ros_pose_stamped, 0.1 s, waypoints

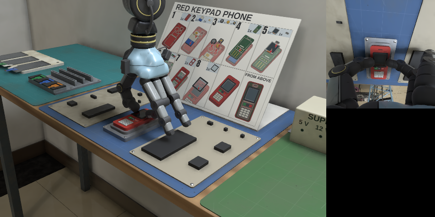R 686 -217 30, -1 0 -100, -31 -95 0, 28, tips 0 -28 158, 30 117 164, 0 23 160, -30 116 165. Camera -11 -569 398, 84 36 -41, 40 -92 3
pose: {position: {x: 0.6862, y: -0.2166, z: 0.0296}, orientation: {x: 0.987, y: -0.158, z: -0.004, w: 0.001}}
gripper: {position: 0.0281}
thumb: {thumb_x: 0.0000, thumb_y: -0.0280, thumb_z: 0.1576}
index: {index_x: 0.0303, index_y: 0.1167, index_z: 0.1639}
middle: {middle_x: 0.0000, middle_y: 0.0234, middle_z: 0.1600}
ring: {ring_x: -0.0303, ring_y: 0.1155, ring_z: 0.1645}

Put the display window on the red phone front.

pose: {position: {x: 0.6862, y: -0.2172, z: 0.0292}, orientation: {x: 0.987, y: -0.162, z: -0.003, w: 0.001}}
gripper: {position: 0.0248}
thumb: {thumb_x: 0.0000, thumb_y: -0.0265, thumb_z: 0.1569}
index: {index_x: 0.0303, index_y: 0.1198, index_z: 0.1608}
middle: {middle_x: 0.0000, middle_y: 0.0219, middle_z: 0.1597}
ring: {ring_x: -0.0303, ring_y: 0.1158, ring_z: 0.1641}
